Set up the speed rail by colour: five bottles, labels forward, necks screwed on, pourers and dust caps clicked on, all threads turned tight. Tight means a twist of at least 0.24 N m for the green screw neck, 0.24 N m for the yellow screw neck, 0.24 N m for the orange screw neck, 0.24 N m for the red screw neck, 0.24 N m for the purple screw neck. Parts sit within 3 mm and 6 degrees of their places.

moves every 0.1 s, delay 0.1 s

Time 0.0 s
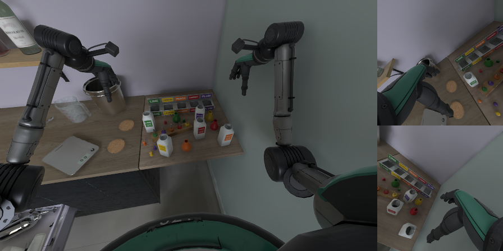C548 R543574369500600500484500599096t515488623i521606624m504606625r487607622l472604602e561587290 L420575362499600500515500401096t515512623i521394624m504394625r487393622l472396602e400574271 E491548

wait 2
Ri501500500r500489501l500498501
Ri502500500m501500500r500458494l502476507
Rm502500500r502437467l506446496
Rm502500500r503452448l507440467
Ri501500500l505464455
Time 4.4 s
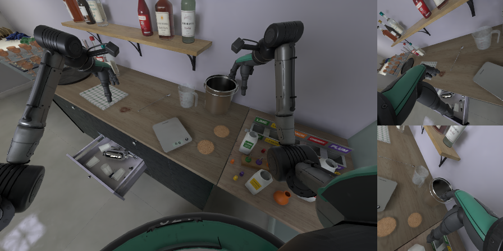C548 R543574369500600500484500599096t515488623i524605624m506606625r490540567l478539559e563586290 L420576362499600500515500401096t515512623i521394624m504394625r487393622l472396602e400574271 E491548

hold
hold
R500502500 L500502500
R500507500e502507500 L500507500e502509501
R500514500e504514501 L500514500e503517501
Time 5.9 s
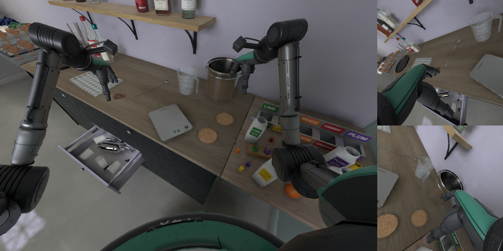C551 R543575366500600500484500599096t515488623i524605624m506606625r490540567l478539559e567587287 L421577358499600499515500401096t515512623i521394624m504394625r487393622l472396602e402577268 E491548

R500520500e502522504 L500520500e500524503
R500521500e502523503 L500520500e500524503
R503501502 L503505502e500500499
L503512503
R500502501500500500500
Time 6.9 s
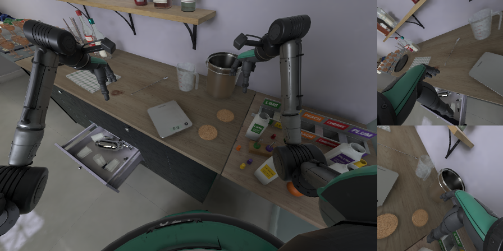C550 R540574366500600501481499598096t515488623i524605624m506606625r490540567l478539559e566587289 L417577355499600500518500402096t515512623i521394624m504394625r487393622l472396602e401578265 E489547

E413438
E405432
E421443
hold
hold
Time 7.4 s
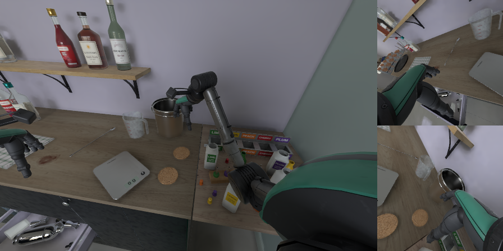C532 R482581371500600500444499583096t515488623i524605624m506606625r490540567l478539559e537594310 L374583312500600500556500417096t515512623i521394624m504394625r487393622l472396602e395584224 E466530

hold
hold
hold
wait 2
R500499501 L500499501
R500494501e502493500 L500493501e502494501
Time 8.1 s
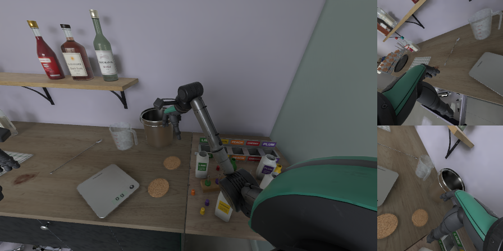C531 R478581370500600500442499581096t515488623i524605624m506606625r490540567l478539559e534594311 L372584309500600499558500418096t515512623i521394624m504394625r487393622l472396602e395585221 E464529

R500486501e505483500 L500484501e504486501
R501476501e506474500 L501476501e504478501
R501472499e504472501 L501473499e504475501
R501474498e503473500 L500474498e503476501
R500477499e504475499 L500477499e503477500
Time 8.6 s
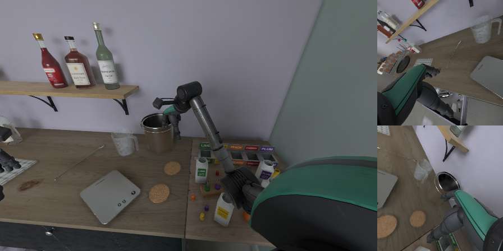C530 R477579372500600500442499581096t515488623i524605624m506606625r490540567l478539559e534592314 L370582311499600500558500418096t515512623i521394624m504394625r487393622l472396602e395584224 E464529

R499479501e504476499 L500480501e504478500
R499480501e504477498 L500480501e504479500
R500481501e504478498 L500481500e503479499
R500481500e504478498 L500481500e503480499
R500484499e505479497 L500484500e504481499
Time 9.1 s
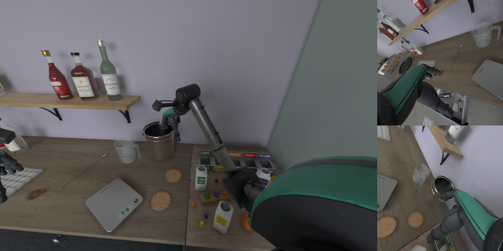C530 R475581374500600500442500581096t515488623i524605624m506606625r490540567l478539559e535591315 L369583312500600499558500418096t515512623i521394624m504394625r487393622l472396602e395585225 E464529

R500491499e506486497 L499491500e504488499
Re505494498
hold
R500500501
hold
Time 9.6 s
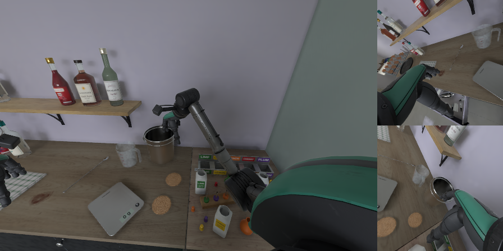C529 R475583374500600500442500581096t515488623i524605624m506606625r490540567l478539559e537592315 L368586313500600499558500418096t515512623i521394624m504394625r487393622l472396602e396586225 E464529

Ri500498501
R503501499t500506501i500491501m500494500
R507506498t500511501i500486501m500488500
R515515496t500511501i500488500m500488500
R524524494t500512500i500490500m500488500 L501499500
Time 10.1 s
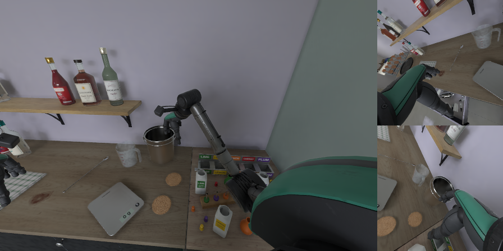C529 R478586374500600500442500581080t515498624i524591626m506595625r490540567l478539559e539594313 L369586313500600499558500418096t515512623i521394624m504394625r487393622l472396602e396586225 E464529

R532530492t500512500i500490500m500488500
R535534491t500511500i500496500m500490500
R536536490t500505500i500496500m500495500
R537536490t500503500r500500499
R537536491t500511499i500493499m500495499r500500497l501500498
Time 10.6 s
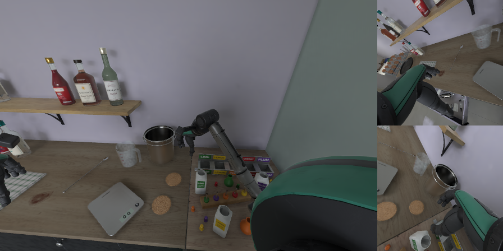C529 R495604369499600500442499581057t515511624i524582626m506583625r490540566l478539559e555603297 L369586313500600499558500418096t515512623i521394624m504394625r487393622l472396602e396586225 E464529

R536536491t500502500i500499500m500498500r500500499l501500500
R531536492t500498500i500502500m501500500r500500501
R524535494500500499500i500503500m500502500l500500501
R514529496m500501500
R506522498
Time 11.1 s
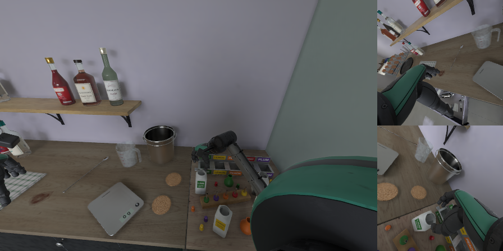C529 R509622366500600500442500581054t515512624i524582625m506582625r490540566l479539559e565607282 L369585313500600499558500418096t515512623i521394624m504394625r487393622l472396602e396586225 E464529

R501513500
hold
hold
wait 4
R500499499
hold
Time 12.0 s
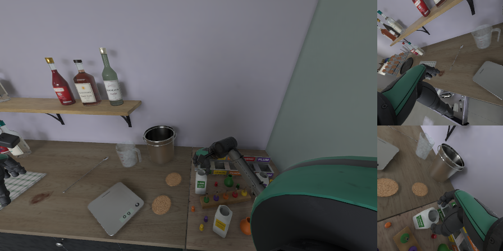C529 R510625366500600500442500581055t515512624i524582625m506582625r490540566l479539559e565607280 L369586313500600499558500418096t515512623i521394624m504394625r487393622l472396602e396586225 E464529

R500499500
hold
hold
R500502500
R500504499
R500509499
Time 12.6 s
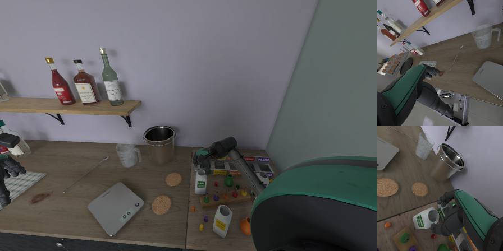C529 R510626366500600500442500581055t515512624i524582625m506582625r490540566l479539559e565608280 L369586313500600499558500418096t515512623i521394624m504394625r487393622l472396602e396586225 E464529

R501513499t500501500i500499500
R501514499t500506500i500495500m500495500
R501511499
R500506499i500495500m500495500
Rt500504500i500495500m500495500
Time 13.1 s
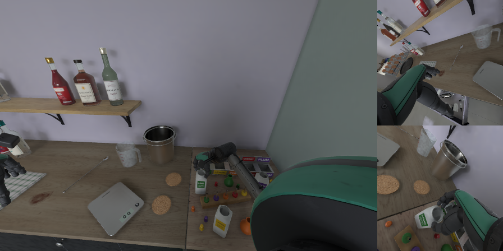C529 R510631365500600500442500581044t515517624i524577625m506577625r490540566l479539559e566608277 L369586313500600499558500418096t515512623i521394624m504394625r487393622l472396602e396586225 E464529

Ri500495500m500495500
Rt500504500i500495500m500495500
Rt500504500i500495500m500495500
Rt500501500i500499500m500499500
Rt500505499i500499499m500499499r500500499
Rt501510498i499497499m500497498r500500497l500500497
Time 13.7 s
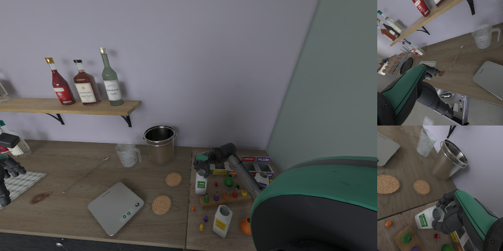C529 R510631365500600500442500581037t515520624i524572625m506572625r490540566l479539559e566608277 L369586313500600499558500418096t515512623i521394624m504394625r487393622l472396602e396586225 E464529

R500496500t501512498i499495499m500495498
R500489500t501510498r500500497l501500497e497501504
R502481505t500511498i499494499m500494499r500500497l501501498
R504476512r500500497l501501498
R507474525r500500497l500500498
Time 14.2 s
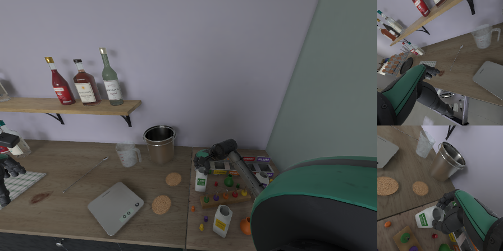C529 R511624367500600500442500581035t515521624i523571625m506571625r490540561l479540555e565607281 L369585313500600499558500418096t515512623i521394624m504394625r487393622l472396602e396586226 E464529

R510476538r500500497l500500498
R513478547500499500500
R514479549r500501498l500501498
R513480545
R510483538
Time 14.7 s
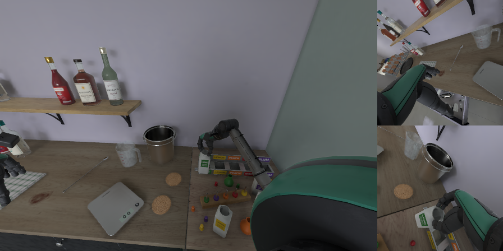C529 R517613389500600499441501581035t515521624i523571625m506571625r491540558l479541552e562599301 L369585313500600499558500418096t515512623i521394624m504394625r487393622l472396602e396586225 E464529

R507494527r499501499l500501499
R504508515
R502516506
R501514501r500501499
R500508499
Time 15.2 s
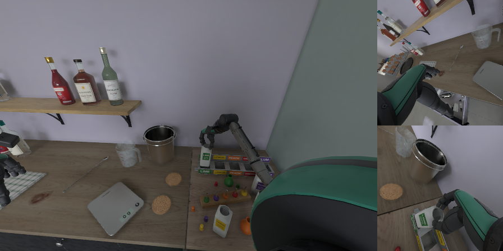C529 R519616398500600500441500581035t515521624i523571625m506571625r490541557l478542551e561596305 L369585313500600499558500418096t515512623i521394624m504394625r487393622l472396602e396586225 E464529

R500503499
hold
hold
R500500500
R500501502
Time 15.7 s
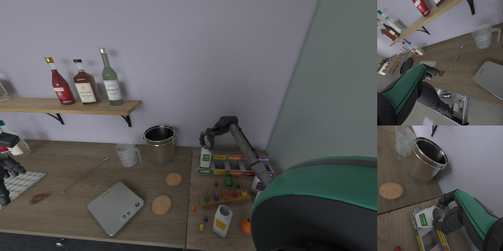C529 R519617397500600500441500581035t515521624i523571625m506571625r490542556l478542551e561596305 L369585313500600499558500418096t515512623i521394624m504394625r487393622l472396602e396586225 E464529

R500503504499499499500
R499504506498499498500
R499505507498499498500
R499506505
R500506502
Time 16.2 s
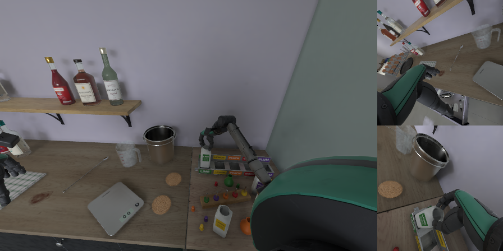C529 R519620400503600498440503580035t515521624i523571625m506571625r490542556l478542551e559595307 L369585313500600499558500418096t515512623i521394624m504394625r487393622l472396602e396586225 E464529

R500507499
R500509499
R500509499
R500508500
R500504500
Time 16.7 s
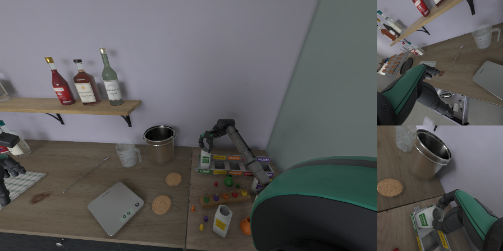C529 R519624400502600498440503580035t515521624i523571625m506571625r490542556l478542551e559596306 L369585313500600499558500418096t515512623i521394624m504394625r487393622l472396602e396586225 E464529

R500501500
hold
hold
R500502500
R500505500
R500510499
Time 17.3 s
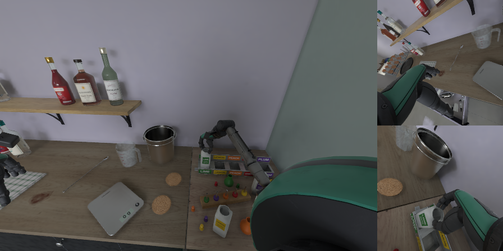C529 R519625400502600498440503580035t515521624i523571625m506571625r490542556l478542551e559596306 L369585313500600499558500418096t515512623i521394624m504394625r487393622l472396602e396586225 E464529

R500512499
R500511499
R500507500t500508499i500496500m500496499r500501500
Rt500503500i500499500m500499500
Rt500499500i500501500m500501500r500499500
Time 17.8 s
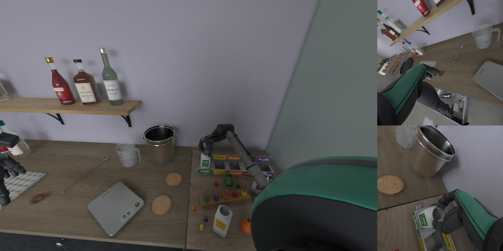C529 R519630400502600498440503580036t515520625i524571625m506572625r490542556l478542551e559597305 L369585313500600499558500418096t515512623i521394624m504394625r487393622l472396602e396586225 E464529

Rt500499500m500501500r500499500
R500499500t500498500i500502500m500502500
R500493500t500498500i500503500m500503500
R501485500t500495500i500506500m500506500r500500501l500499501
R503478497t500493500i500507500m500508500r500499502
R507476493i500506500r500499506l500498505
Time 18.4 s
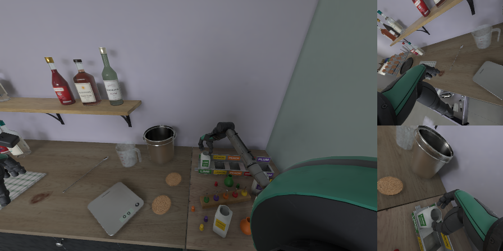C529 R519625400502600498440503580049t515515625i524578625m506579625r490541557l478541552e560596305 L369585313500600499558500418096t515512623i521394624m504394625r487393622l472396602e396586225 E464529

R516483482r500499504l500499504
R527492472500500500500r500500503e520509475
R535497463r500500502l501499503e523512465
R538498459500501500500
R539498458500501500500r500500502l501499503
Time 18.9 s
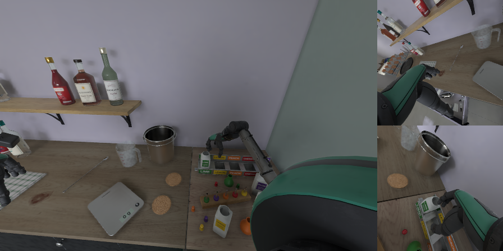C529 R533620385502600499440502580055t515512624i524581625m506582625r490540563l479539558e570600292 L369585313500600499558500418096t515512623i521394624m504394625r487393622l472396602e396586225 E464529

R539498458r500500502
R539499458r500500502
R540499458500500501500
R540499458
R540499457
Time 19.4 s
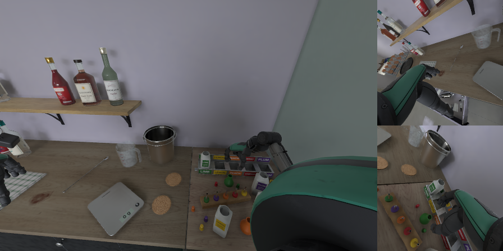C529 R553619364501600500441500581055t515512624i524581625m506582625r490540565l479538559e577603269 L369586313500600499558500418096t515512623i521394624m504394625r487393622l472396602e396586225 E464529

R540499457
R540499458
R539499460e498499464
R536500463500501500500
R528505470
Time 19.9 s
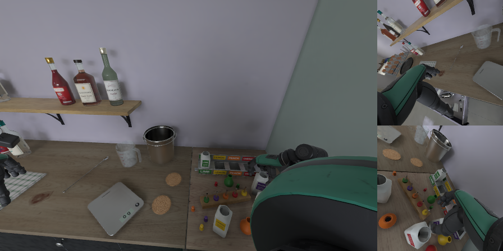C529 R572619343501600501441500581055t515512624i524581625m506582625r490540565l479538559e577603250 L369585313500600499558500418096t515512623i521394624m504394625r487393622l472396602e396586225 E464529

R519511479
R510516490
R504517497499500501500
R500511500
hold
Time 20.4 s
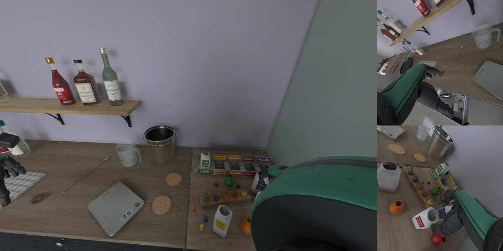C529 R577625337500600500441500581055t515512624i524581625m506582625r490540565l479538559e575603243 L369585313500600499558500418096t515512623i521394624m504394625r487393622l472396602e396586225 E464529

R500500500
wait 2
R500503500
R500507500
R500512500
R500515500t500503500i500497500m500497500
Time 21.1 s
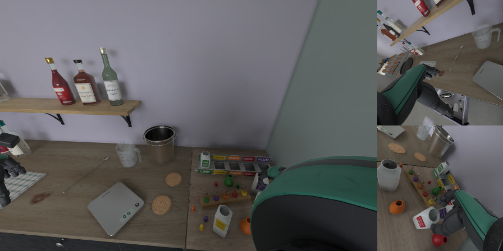C529 R578627337500600500442500581055t515512624i524581625m506582625r490540565l479538559e574603243 L369585313500600499558500418096t515512623i521394624m504394625r487393622l472396602e396586225 E464529

R500514499t500505500i500495500m500495500
R500510499t500505500i500495500m500495500
R500504500500500499500t500504500i500495500m500495500
R499501500t500504500i500495500m500495500
Rt500504500i500495500m500495500
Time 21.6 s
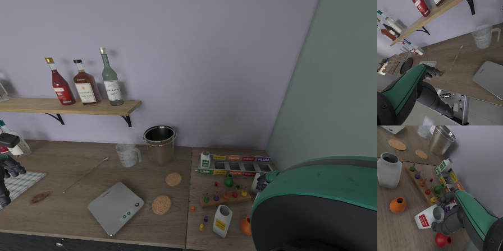C529 R578632337500600500441500581043t515517625i524575625m506575625r490540565l479538559e573604242 L369585313500600499558500418096t515512623i521394624m504394625r487393622l472396602e396586225 E464529

R500500500t500504500i500495500m500495500
Rt500499500i500498500m500495500
Rt500502500m500499500
Rt500507499i500497499m500499499l500501499
R500499500t501513498i499495499m500497499r500500497l500500498
R500493500t501513498m500495498l501500497
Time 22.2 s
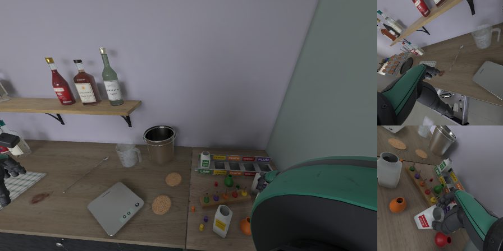C529 R577632337501600500441500581036t515520625i524571625m506571625r490540565l479539558e573604242 L369585313500600499558500418096t515512623i521394624m504394625r487393622l472396602e396586225 E464529

R500483500t501513498i499493499m500494498r500500497l501500497
R500469500500501500500t501512498m500493498r500500497
R500456500l500500498
R500447502500501501500r500500497l500500498
R501445506500502501500
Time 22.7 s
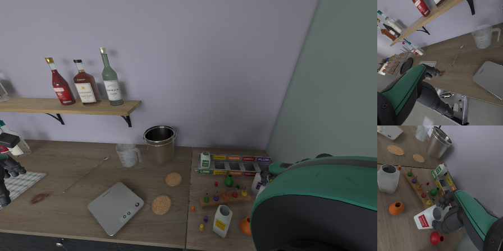C529 R578615338500600500442500582035t515521625i524571626m506571625r491540560l479539554e578601246 L369585313500600499558500418096t515512623i521394624m504394625r487393622l472396602e396586225 E464529

R502449517r499501497l500501498
R504457530500502500500 L500500500
R506472543
R507485551500502500500r500501499l500501499
R508494555
